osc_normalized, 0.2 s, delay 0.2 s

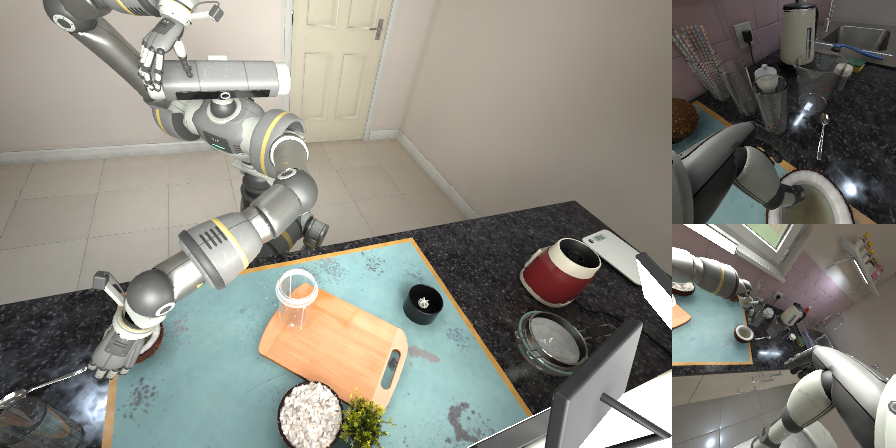R 366 15 433, 0 0 -100, 100 0 0, 81, tips 13 -10 103, 18 89 104, 3 90 105, -11 90 102, -24 88 86. L 800 202 119, -17 -56 -81, -94 -16 30, 38, tips 13 -14 105, 17 -64 105, 3 -65 105, -10 -65 102, -23 -67 92. Camera 897 621 754, -69 -22 -70, -42 90 14

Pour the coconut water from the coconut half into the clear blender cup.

[0.000, 0.000, 0.000, 0.000, 0.000, 0.000, -1.00, 0.000, 0.000, 0.000, 0.000, 0.000, 0.000, 0.000, 0.000, 0.000, 0.000, 0.000, 0.000, 0.000, 0.000, 0.000, 0.005, 0.001, -0.049, 0.000, 0.000, 0.000, 0.07, 0.000, 0.000, 0.000, 0.000, 0.000, 0.000, 0.000, 0.000, 0.000, 0.000, 0.000, 0.000, 0.000, 0.000, 0.000]
